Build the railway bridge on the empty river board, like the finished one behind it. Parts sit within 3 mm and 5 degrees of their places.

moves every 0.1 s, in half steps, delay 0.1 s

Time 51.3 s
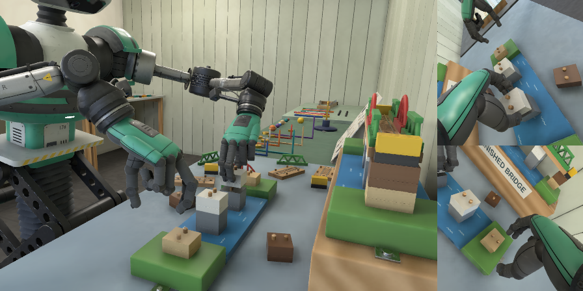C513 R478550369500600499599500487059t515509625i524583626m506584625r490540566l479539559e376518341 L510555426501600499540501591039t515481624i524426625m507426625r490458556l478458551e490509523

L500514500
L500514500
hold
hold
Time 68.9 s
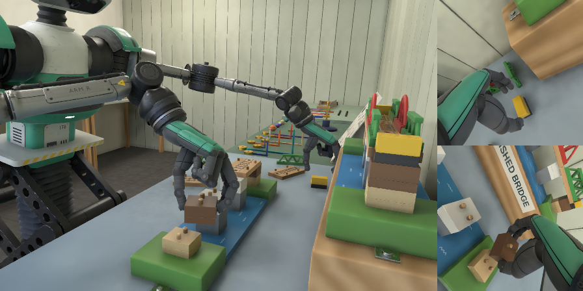C513 R494552373497594466599499489045t515516624i524576625m507576625r490542556l478542551e400514344 L576566472500600500403500523059t515490624i524416626m506416625r491460566l479461560e488506532

R473500492501538502500
R477504493500534500500
R482512495498524501500
R490520498498514501500e503502501
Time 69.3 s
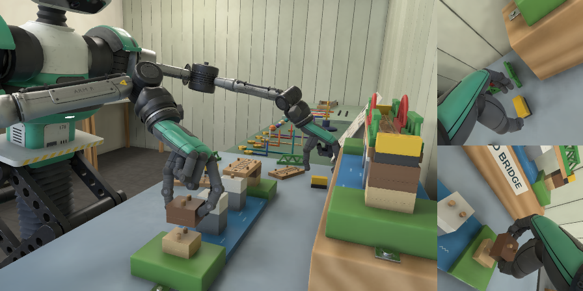C513 R488553372488594468593499463045t515516624i524576625m507576625r490542556l478542551e402515345 L576566472500600500403500523059t515490624i524416626m506416625r491460566l479461560e488506532

R496516500
hold
hold
hold
R498504501
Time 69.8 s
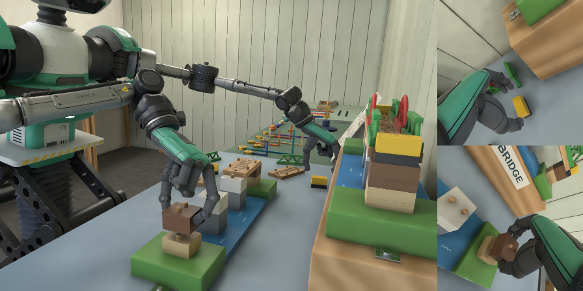C513 R487555372487594468592499460045t515516624i524576625m507576625r490542556l478542551e402516346 L576566472500600500403500523059t515490624i524416626m506416625r491460566l479461560e488506532

R498508501
R498512501
R500514500
R500514500
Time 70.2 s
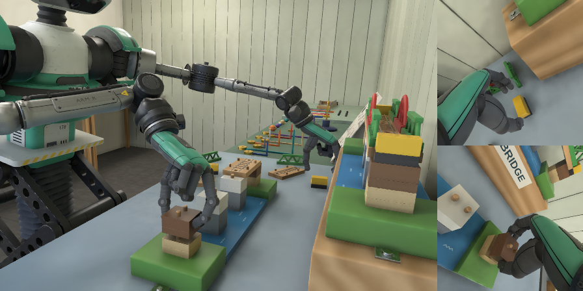C513 R487558372486594468592500460045t515516624i524576625m507576625r490542556l478542551e402516346 L576566472500600500403500523059t515490624i524416626m506416625r491460566l479461560e488506532

R500512500
R500508500t502514498m499493498r500501499
R498502501500502500500
R498500501
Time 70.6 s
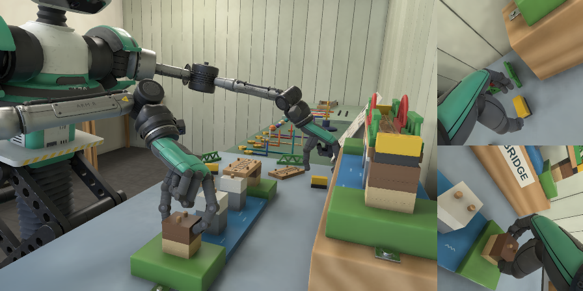C513 R487560372487594468592499460045t515516624i524576625m506576625r490543556l478542551e402517346 L576566472500600500403500523059t515490624i524416626m506416625r491460566l479461560e488506532

hold
Rt501510499i499495499m500495499 L500502500t500497500i500502500m500503500
Rt500503500i500498500m500498500 L500514500t500496500i500504500m500504500
R500498500t500499500i500501500m500501500 L499528498t500499500i500500499m500501500
Rt500499500i500501500m500501500 L500532500t500495500i500502500m500502500r500500499l500500499
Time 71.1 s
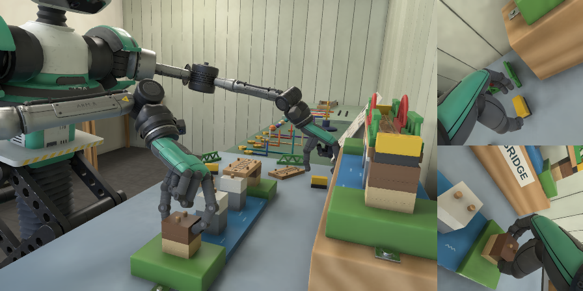C513 R487560372486594468591499459046t516515624i524576625m506576625r490543556l478542551e402517346 L576567472500600500403500523054t515488624i524418626m506419625r491460566l479461560e488506532

Rt500499500i500502500m500502500 L500528500t500498500i500502500m500502500r499500500l501500500
R498498501t500498500i500503500m500502500 L500516500t500496500i500505500m500505500
Rt500494500i500506500m500506500r500499501l500499501 L498508501t500496500i500505500m500505500
Rt500493500i500508500m500508500r500499502l500499504 L498502501t500496500i500505500m500505500
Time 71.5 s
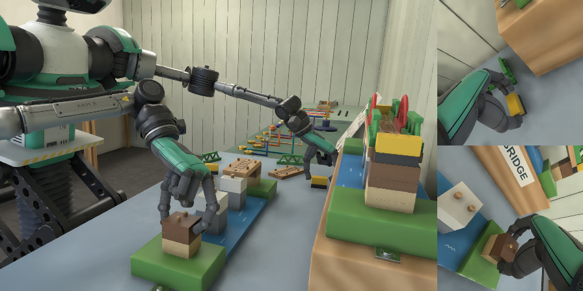C513 R487560372486594468591500459051t516513624i524579625m506579625r490543556l478542551e402517346 L576572471500600500403500523048t515485624i524421625m506422625r490460566l479461559e488509531

R498494501r500498506l500499503 Lt500496500i500505500m500505500
R498474501r500499504l501499505 Lt500501500i500505500m501500500
R495448498502498499500l501499504 Lt500499500i500501500m501500500
R479434483507494497500r500500502l501499504 Lt500493499i500501499m500502499r500500499l500500499
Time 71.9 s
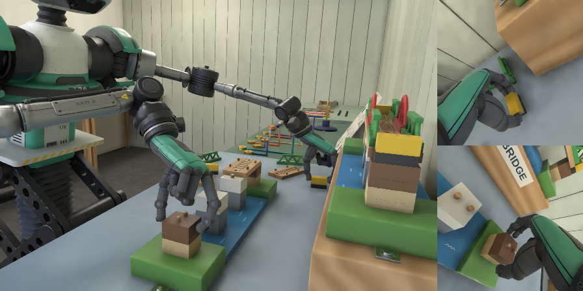C513 R487557372486594468591499459065t515507624i524586625m506586625r490541561l478540555e402517346 L576573472500600500403500523042t515483625i524426625m506426625r490460566l479461560e488509531

R459430466515492494500 Lt501487498i500503499m499505499r500500497l500500497
R438434449523488492500r500500502 Lt501486497i499505499m499506498
R425438439526484491500r500500502l500500501 L500496500t501488498i499506499r500500497l501500497
R422440436529482492500r500500502 L497480499t501488498i499507499m500507498r500500497
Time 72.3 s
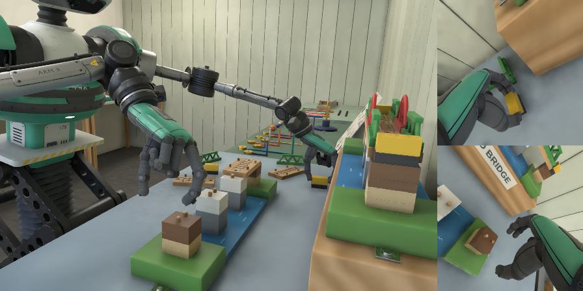C513 R479544366492597477593500465065t516506624i524587625m506586625r490541563l479539559e389510340 L576573472500600500403500523040t515480624i524426625m506426625r490460564l479461557e488509531

R425444439527482492500r500500502 L492462497500502500500l501499498
R439454450524486494500 L473450494r500500497l500499498e498474525
R456466465518490496500 L453446488500504500500
R479482481 L433446481498508501500t500488498m500507499r500499497l500500498
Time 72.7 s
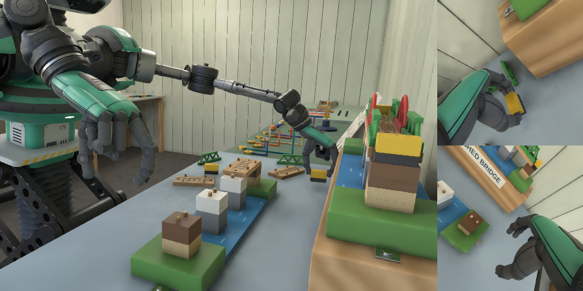C513 R464533354499600495597500476065t516506624i524587625m506586625r490541565l479539560e360496338 L573566471500600500403500524039t515481624i523426625m506426625r490460560l479460555e488506534

L422448475499508503500
R499500498 L416448473501508502500r500499498l500499498
L414446474500508500500
L413446475500510500500
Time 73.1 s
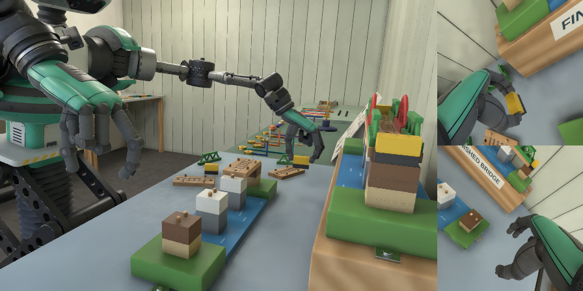C513 R462530352500600500598500478065t516506624i524587625m506586625r490541565l479539560e355493339 L558555466500600500404500529039t515481624i523426625m506426625r490459558l478460552e485502543

R500498500 L410450474501510502500r500499499l500499499
L409454472501508502500e494478516
L409460472499508503500
L417476475499508503500r500498499
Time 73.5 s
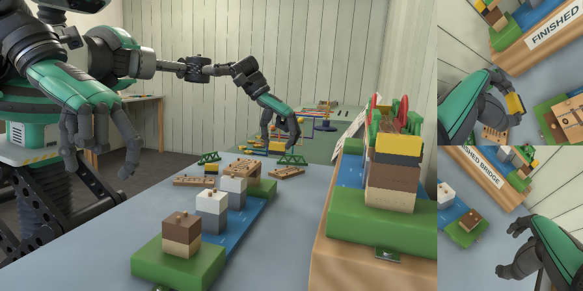C513 R462530352500600500598500478065t516506624i524587625m506586625r490541565l479539560e355493339 L539544461501600500406501535039t515481624i523426625m506426625r490458556l478458551e482498548

L432492480501508502500
L457512486
L480524494
L493520499
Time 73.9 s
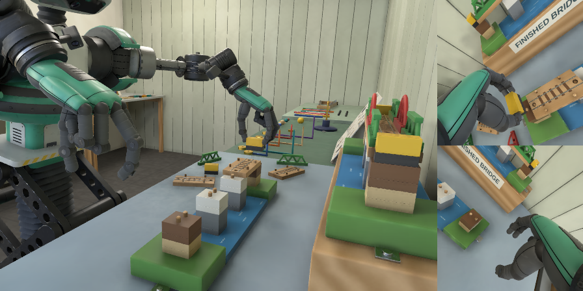C513 R462530352500600500598500478065t516506624i524587625m506586625r490541565l479539560e355494339 L525542457500600500408500540039t515481624i523426625m506426625r490457556l478458551e482498549

hold
L500500500
hold
L500500500
L500506500497502499500
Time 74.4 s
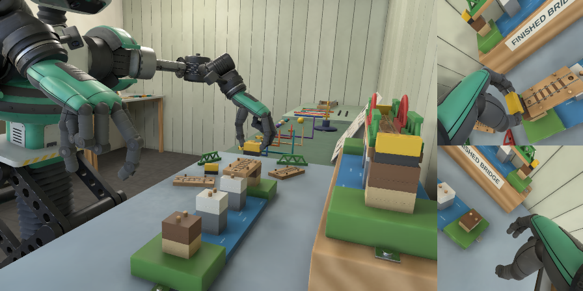C513 R462530352500600500598500478065t516506624i524587625m506586625r490541565l479539560e355494339 L524545456500600500408500540039t515481624i523426625m506426625r490457556l478458551e482498549

L499512503496504500500
L499516503
L498518501
L500518500
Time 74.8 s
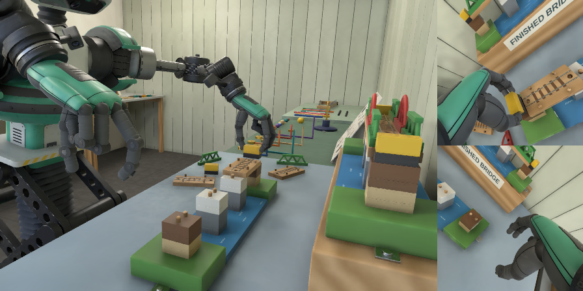C513 R462530352500600500598500478065t516506624i524587625m506586625r490541565l479539560e355494339 L524547457500600498409500541039t515481624i523426625m506426625r490457556l478458551e481499550

L500516500
hold
hold
L500502500
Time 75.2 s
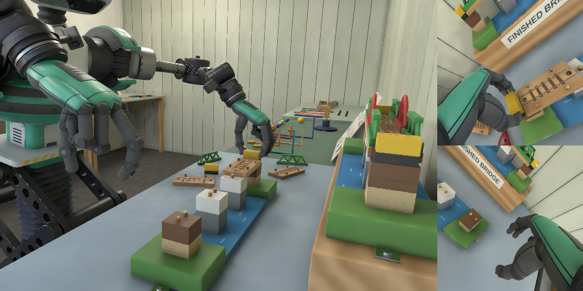C513 R462530352500600500598500478065t516506624i524587625m506586625r490541565l479539560e355494339 L524550457500600498409501541039t515481624i523427625m506427625r490457556l478458551e481500550

hold
Lt500490499i500505500m500505499
L500500500t500497500i500502500m500502500
L500498500t500501500i500499500m500499500
